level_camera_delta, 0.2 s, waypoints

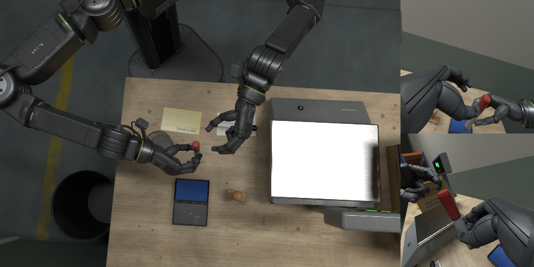R -14 827 80, 77 53 35, 49 -14 -86, 12, tips 13 28 104, 18 53 105, 3 52 105, -10 47 102, -23 49 92. L 31 742 105, -79 50 -35, -33 12 93, 36, tips 12 -15 104, 20 -63 105, 6 -63 105, -9 -34 56, -18 -33 50. Camera 1052, 0 99 16, 100 0 0

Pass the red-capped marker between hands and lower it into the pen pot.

R500500500500500500488t500508498i500495499m500497499r500501500 L493504498500500498498t500499500i499501500m500501500r500500499l500500500
